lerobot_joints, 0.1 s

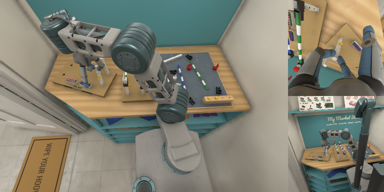R joints -12 -57 25 76 48 73 -45, 471 379 184, 21 -6 -98, 37 93 2, 10, tips 0 -13 157, 107 0 151, 0 15 157, -106 0 152. Torso joints 578. Base. Camera 7 157 673, 50 -2 -87, -5 -100 0
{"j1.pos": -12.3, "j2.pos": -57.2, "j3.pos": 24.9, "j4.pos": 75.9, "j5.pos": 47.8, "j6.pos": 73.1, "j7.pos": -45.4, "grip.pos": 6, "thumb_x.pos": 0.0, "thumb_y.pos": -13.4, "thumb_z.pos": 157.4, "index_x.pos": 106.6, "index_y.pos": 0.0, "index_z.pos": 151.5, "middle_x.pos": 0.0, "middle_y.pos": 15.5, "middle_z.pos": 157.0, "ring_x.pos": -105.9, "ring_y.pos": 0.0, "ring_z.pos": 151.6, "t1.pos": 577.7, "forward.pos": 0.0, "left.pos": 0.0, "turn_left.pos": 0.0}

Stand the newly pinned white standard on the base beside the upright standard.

{"j1.pos": -18.4, "j2.pos": -52.8, "j3.pos": 26.0, "j4.pos": 76.3, "j5.pos": 54.6, "j6.pos": 71.9, "j7.pos": -50.2, "grip.pos": 0, "thumb_x.pos": 0.0, "thumb_y.pos": -9.5, "thumb_z.pos": 155.5, "index_x.pos": 106.5, "index_y.pos": 0.0, "index_z.pos": 151.5, "middle_x.pos": 0.0, "middle_y.pos": 8.6, "middle_z.pos": 153.7, "ring_x.pos": -106.1, "ring_y.pos": 0.0, "ring_z.pos": 151.6, "t1.pos": 577.7, "forward.pos": 0.2, "left.pos": 0.0, "turn_left.pos": 0.0}
